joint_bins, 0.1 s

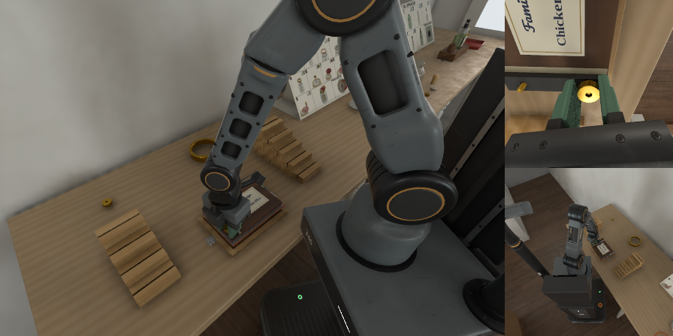R joints 23 24 134 -1 21 115, 353 -126 922, 0 -1 -100, -68 73 -1, 25. Torso joints 575. Base. Camera 371 247 1445, -15 -73 -67, -98 21 -1

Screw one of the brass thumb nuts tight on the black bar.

127 128 128 127 128 171 96 128 128 128 128
